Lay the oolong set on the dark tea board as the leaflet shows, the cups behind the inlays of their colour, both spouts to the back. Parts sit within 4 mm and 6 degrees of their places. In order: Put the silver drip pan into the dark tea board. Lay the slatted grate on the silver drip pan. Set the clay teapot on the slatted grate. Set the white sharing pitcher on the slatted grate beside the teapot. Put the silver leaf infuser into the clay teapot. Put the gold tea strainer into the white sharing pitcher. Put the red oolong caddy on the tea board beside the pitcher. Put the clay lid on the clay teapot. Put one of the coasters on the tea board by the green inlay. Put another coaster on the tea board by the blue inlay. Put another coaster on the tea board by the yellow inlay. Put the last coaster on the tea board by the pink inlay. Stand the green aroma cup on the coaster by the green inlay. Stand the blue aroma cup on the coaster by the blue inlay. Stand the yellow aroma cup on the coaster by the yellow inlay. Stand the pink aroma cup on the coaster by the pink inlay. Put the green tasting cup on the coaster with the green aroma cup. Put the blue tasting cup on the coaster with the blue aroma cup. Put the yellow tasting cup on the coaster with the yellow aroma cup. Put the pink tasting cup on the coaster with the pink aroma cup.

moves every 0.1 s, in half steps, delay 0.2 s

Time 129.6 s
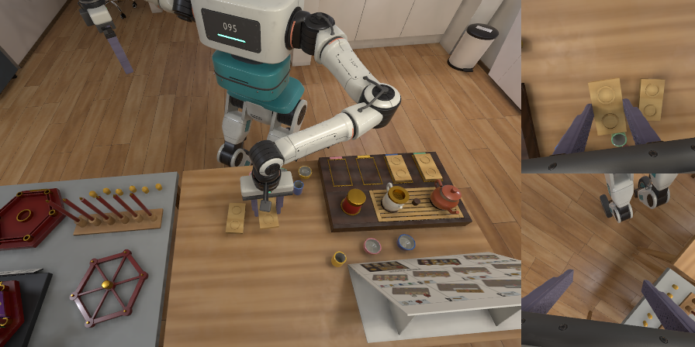C557 R379624448500600500552500414128e356585514 L501676335500600499401499488055e571606372

L592468543
L592468543501502499500
L592468543501504499500
L594470542
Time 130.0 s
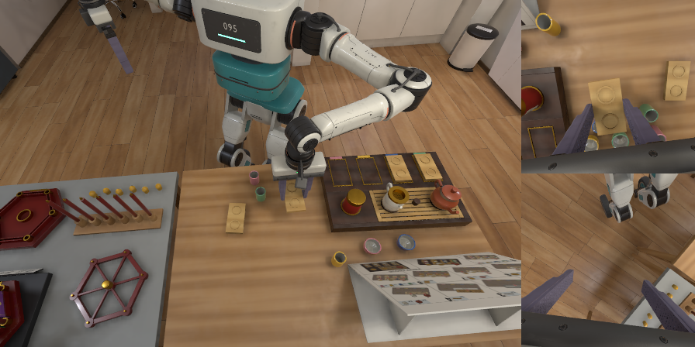C557 R379624448500600500552500414128e356585514 L522669345500600499400500490055e589604385

L595474544503502500500
L597482545503504500500
L595492546
Re500500500 L597498545501502499500e543502596
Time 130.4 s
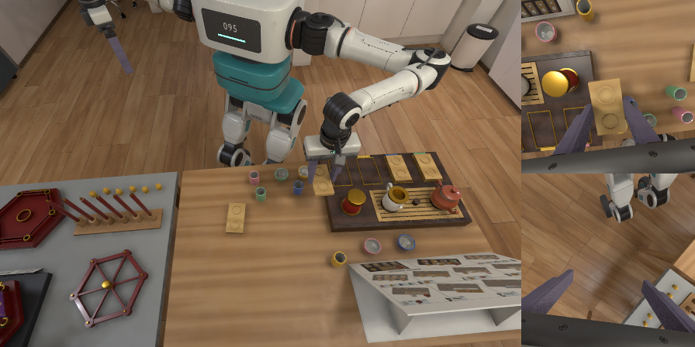C557 R379624448500600500552500414128e356585514 L543663355500600499400499492055e604602403

L595500544e536504597
L595508544500502500500e528504598
L592520543501504499500e520502595
L579542537e511500579
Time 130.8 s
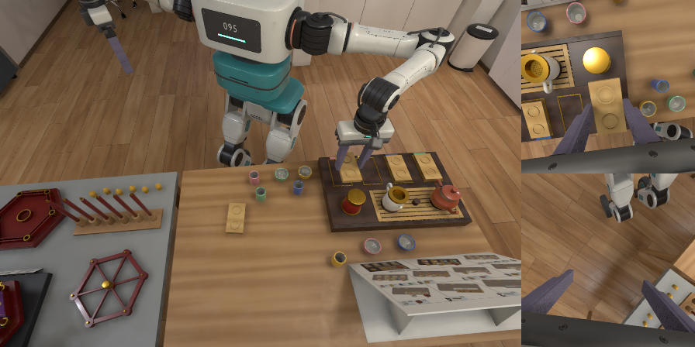C557 R379624448500600500552500414128e356585514 L562662364499600500400499494055e611602420

L564560529e506498564
L548566521e503500546
L536560516e503500530
L522542510
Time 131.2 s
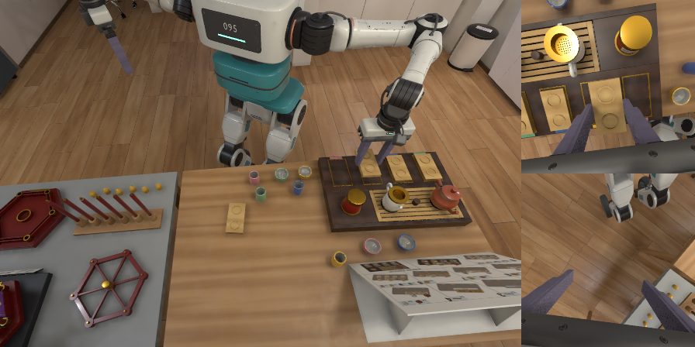C557 R379624448500600500552500414128e356585514 L581673373500600500400500496055e614602441

L511526503
L504512502500502500500
L500502500
hold
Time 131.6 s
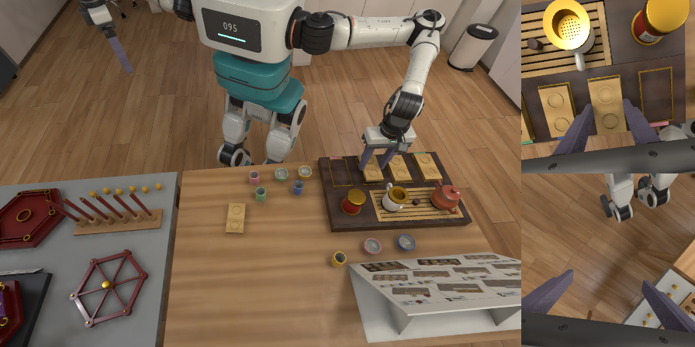C557 R379624448500600500552500414128e356585514 L585681375500600501400500496055e614602443

hold
L500500500
L500502500499500499500
L501506499497500494500
L501510499496498493500
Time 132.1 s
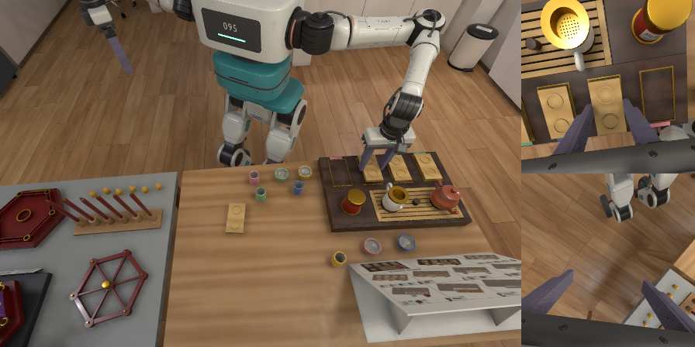C557 R379624448500600500552500414128e356585514 L585682374500600500400500497055e614602443

L500510500
L497508503499500499500
L496506504
hold
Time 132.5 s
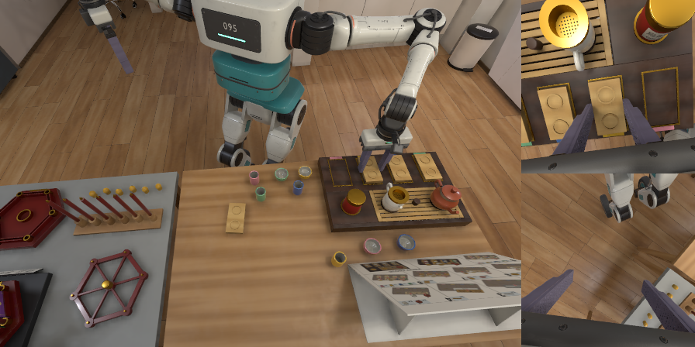C557 R379624448500600500552500414128e356585514 L585683374504600498400504496055e614602442

L499504501501500504500
L501506499502500509512
L503506497503500506500
hold
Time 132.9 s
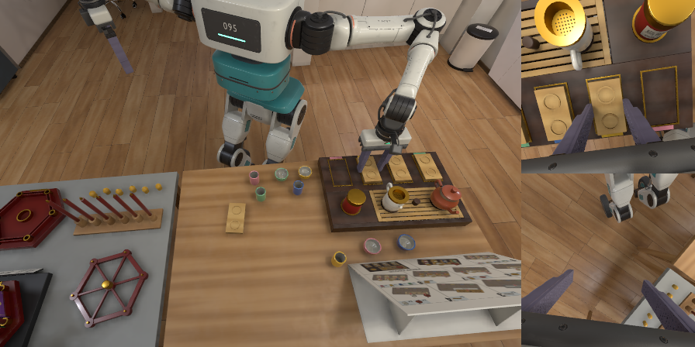C557 R379624448500600500552500414128e356585514 L585684375501600499400501496055e614602443

hold
L500502500
hold
hold
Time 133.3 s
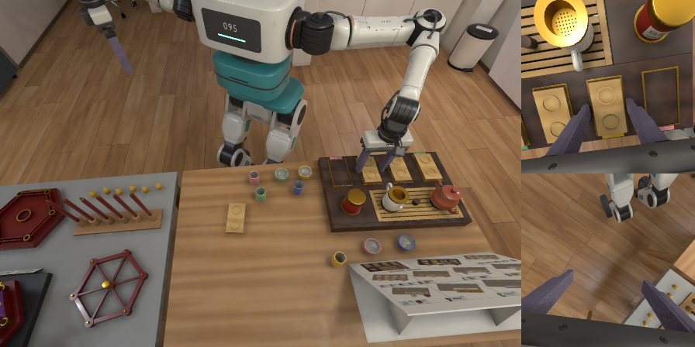C557 R379624448500600500552500414128e356585514 L585685375500600500400500496067e614602442

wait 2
L499484499
L492468497500500500503
L467460490e500506482
L439458480e500510455
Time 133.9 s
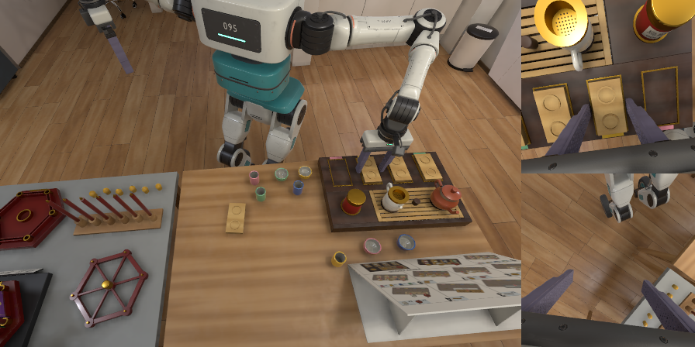C557 R379624448500600500552500414128e356585514 L585682374500600499400500496067e614601442

L418470471500502500500
L407486468
L403498466501502501500
L403504466501504501500
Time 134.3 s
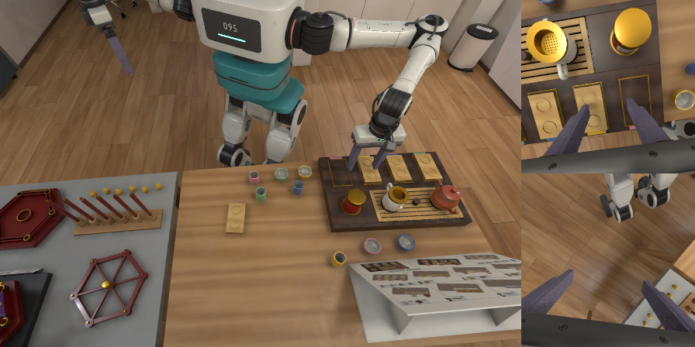C557 R379624448500600500552500414128e356585514 L570675369500600499400500497070e613602428

L403506466
L403504466
L401504465499502501500
L401504465
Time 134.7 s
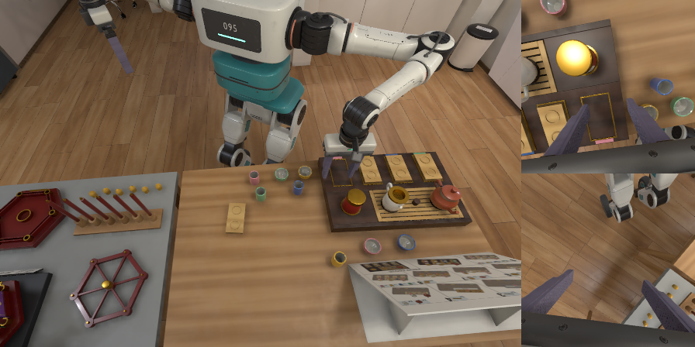C557 R379624448500600500552500414128e356585514 L548676362500600500400500499070e605603406

L401506468500502500500
L401506468500502500500e428500417
L403504466499504501500e426494426
L403504466e419500436
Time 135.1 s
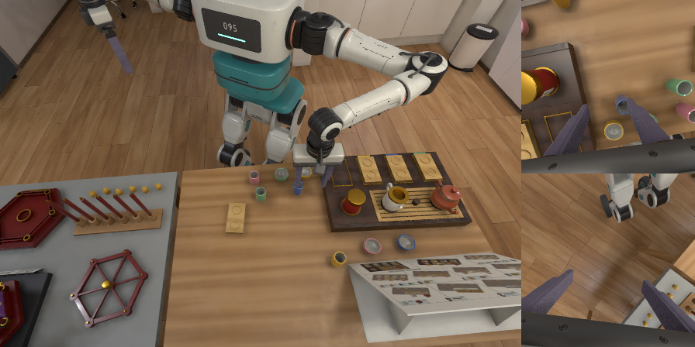C557 R379624448500600500552500414128e356585514 L526677354501600501400501500070e590603385

L400504466499502501500e414502440
L401504465e411504448
L403506466499502501500
L404512468
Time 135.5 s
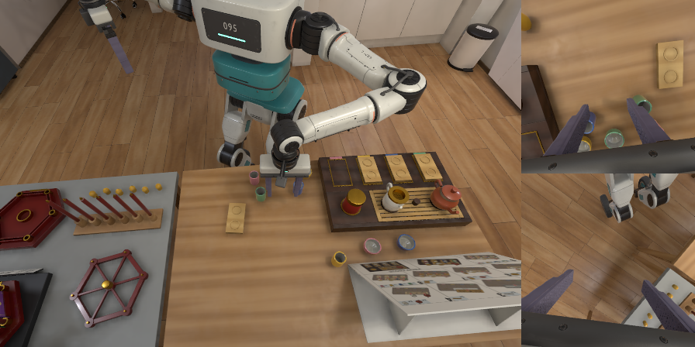C557 R379624448500600500552500414128e356585514 L506678348501600500400501502070e576603374

L404520468499502501500
L410528468
L425532473499502501500
L444534480
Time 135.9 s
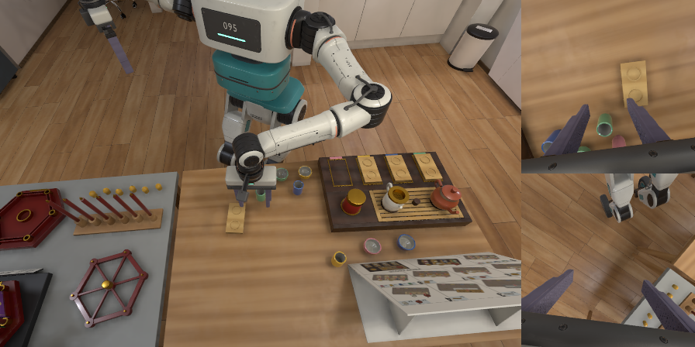C557 R379624448500600500552500414128e356585514 L482681339501600501400501503070e549606365

L468530485
L488524492
L497514497499502501500
L500504500
